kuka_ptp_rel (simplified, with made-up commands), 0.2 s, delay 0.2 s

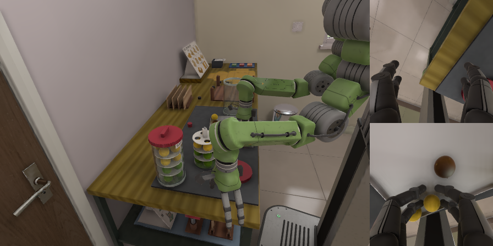R joints -24 -23 44 77 139 120 -99, 387 -58 38, 0 1 -100, -14 -99 -1, 15, tips 18 -17 145, 18 14 144, -18 25 147, -18 -24 146. L joints 45 -29 57 75 134 129 -142, 319 436 88, 0 0 -100, 64 -76 0, 126, tips 18 74 147, 18 -74 147, -18 -74 147, -18 74 147. Torso joints 837. Base. Camera 184 861 632, 45 -74 -50, -88 -47 -8

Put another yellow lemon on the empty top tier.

R: PTP_REL {A1 -0.02, A2 -1.44, A3 3.25, A4 0.95, A5 -2.62, A6 4.37, A7 -2.59}
R: GRIP(15.1)
